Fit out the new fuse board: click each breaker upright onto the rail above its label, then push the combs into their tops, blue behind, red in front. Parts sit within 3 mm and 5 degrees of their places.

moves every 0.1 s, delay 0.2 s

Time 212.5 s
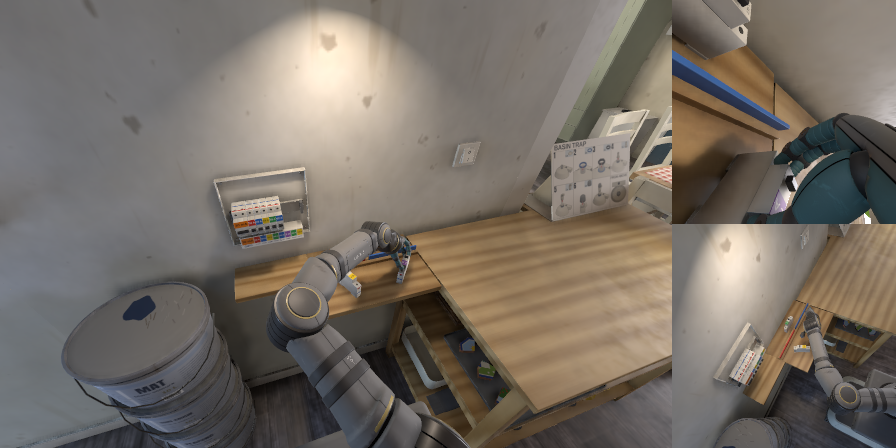C539 R553652399540591486543495590041t512513604i518566605m504567605e485598315 E483538

Rt501513498
R501499500t502514498i500490499m500494499
R500494500500505505500e502501502
R499488499500511511500
R497483498501517515500t501514498
R494481496501519518500t500510499i499494499m500496499
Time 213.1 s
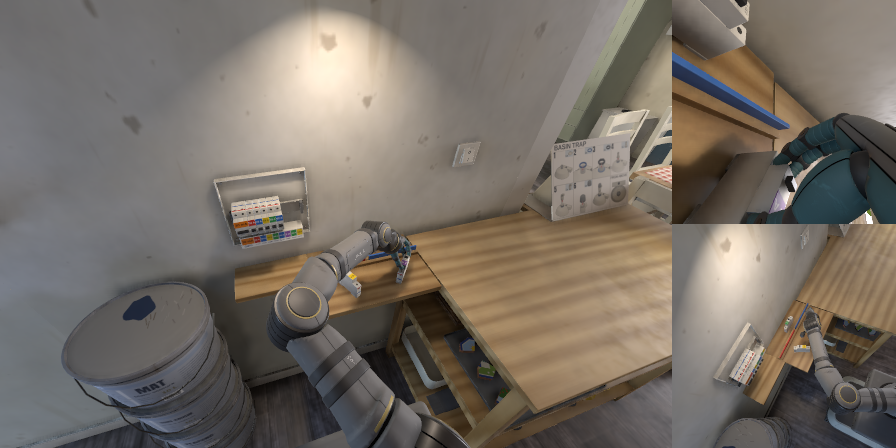C539 R553651399536592485546496589040t513513604i518566605m504567605e486598315 E483538

R491480494501520518500i499493499
R488481493501519518500t500512498i500492499
R491486494501514513500t500514498m500495499
R494492496500508508500t500515498i500491499
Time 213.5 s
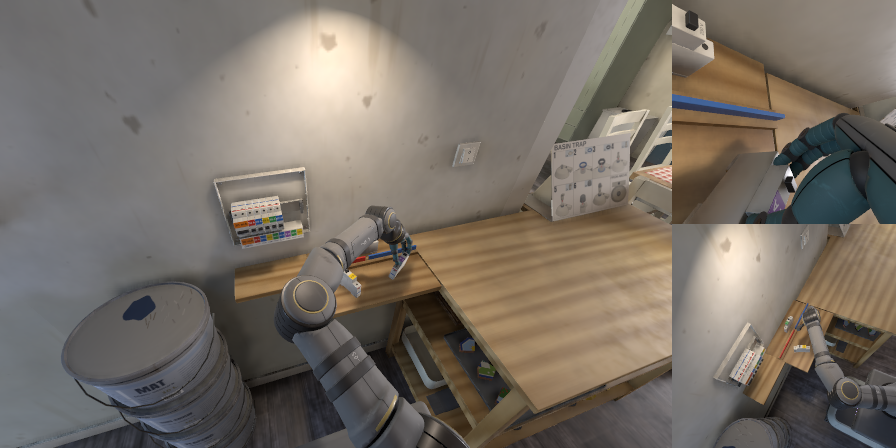C539 R549646397515597481563506577041t513513605i517566605m504566605e489594317 E483538

hold
hold
hold
hold
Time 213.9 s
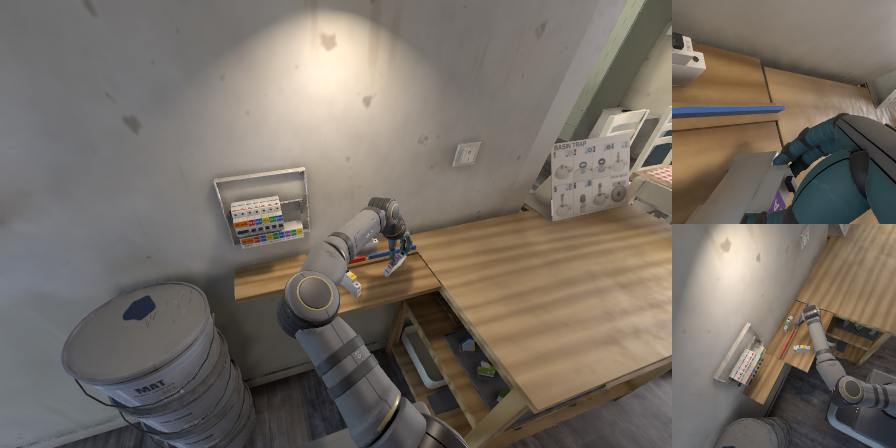C539 R548644396506598480568510573040t512513605i518566605m504566605e490592317 E483538

R497497499501503503500
R494494497501506506500
R491492495501509508500
R490490493501510510500
R485488491501513512500
R480486488501516515500
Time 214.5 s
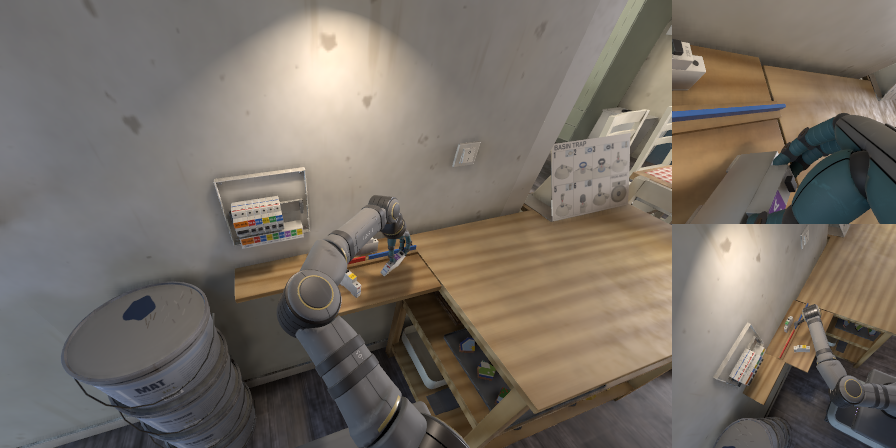C539 R545643395500598481572514568040t512513605i518566605m504566605e490591316 E483538

R474484486501518517500e498488491
R471483485502519519500e496487488
R469483484502519519500
R467484484502519519500
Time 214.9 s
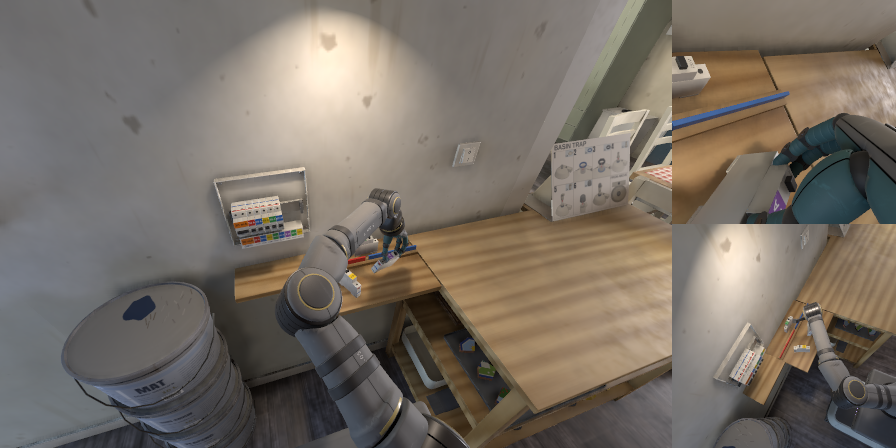C539 R537638391479597485580526554040t512513605i518566605m504566605e490587314 E483538

R466484483502519519500
R464485483502520520500
R463485484502520520500
R463485484502519520500e492488478
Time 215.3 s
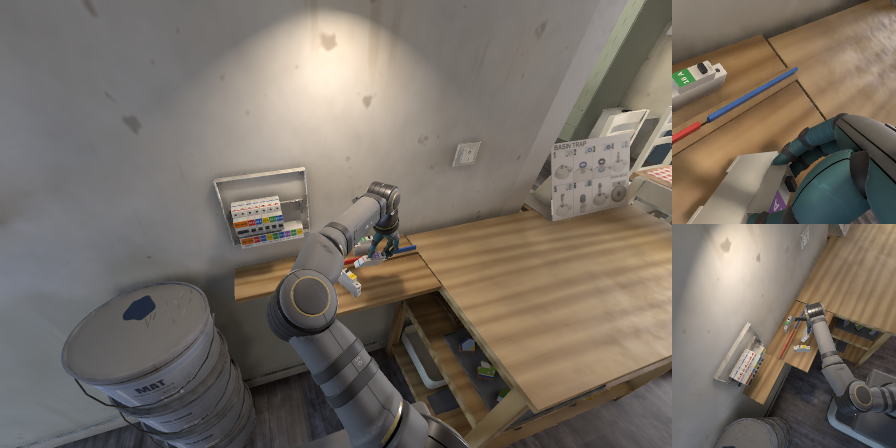C539 R528633387460591492582539541040t512513605i518566605m504566605e488582308 E483538

R462485485502519520500
R462485485502519520500
R461486487503519520500
R461486488503518520500
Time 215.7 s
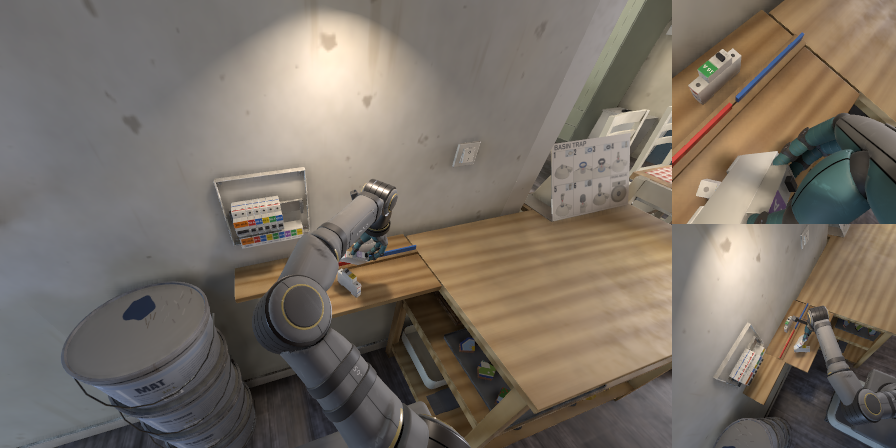C539 R514628382439579507578558523040t512513605i518566606m504566605e485578301 E483538

R462486489503518520500
R463486490502518520500e493492474
R463487492502518520500
R464487494502518520500
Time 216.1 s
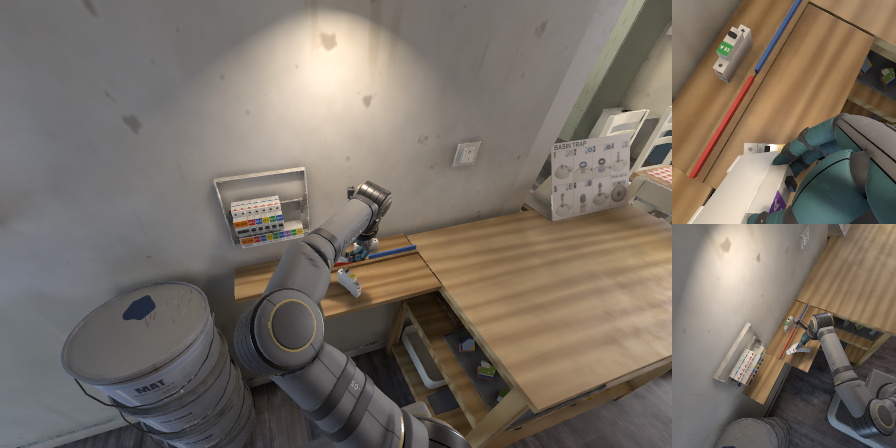C539 R501623379427565523568573510040t512513605i518566606m504566605e483574292 E483538

R465488495503518520500
R467488497503518520500
R468489498503518520500
R470490501503518521500
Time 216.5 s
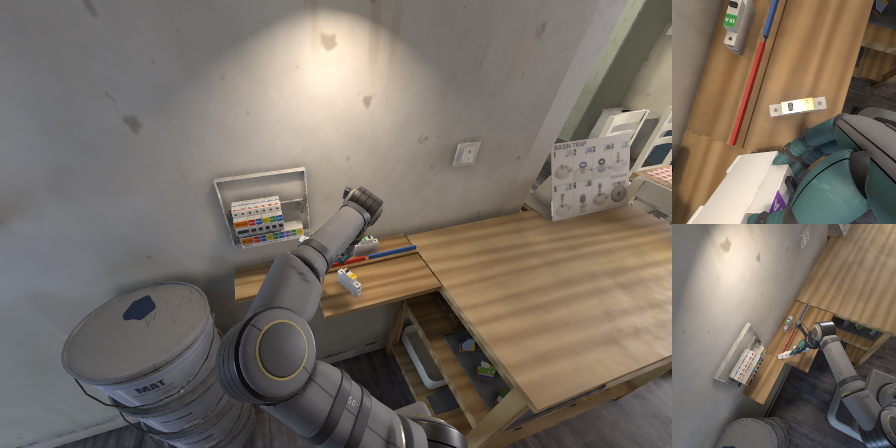C539 R490619378421547539552585501040t512513605i518566606m504566605e481573285 E483538

R473491502503518521500e496500480
R475491504503518521500
R478492506502518521500
R481494508502518520500
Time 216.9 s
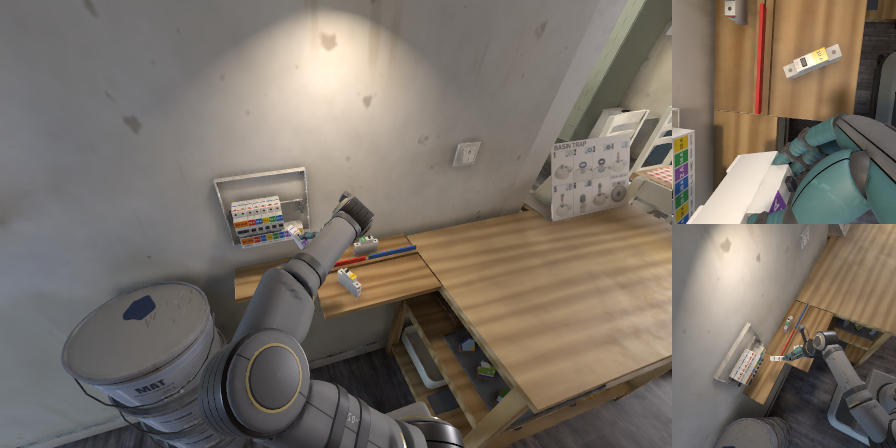C539 R481615379422529556532595496040t512513605i518566606m504566605e480572278 E483538

R484496510502518521500
R487498510503517520500
R492499508502512515500
hold
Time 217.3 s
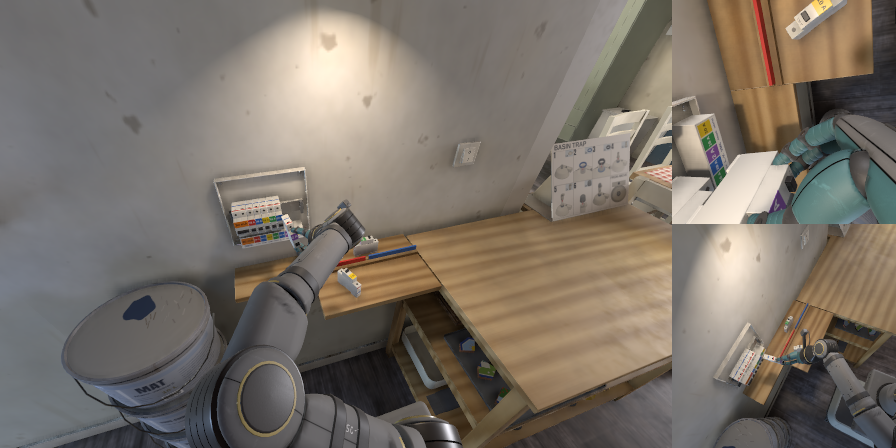C539 R475613382430511571509599494040t512513605i518566606m504566605e480572274 E483538

R500499503
R501499501500501501500
hold
hold
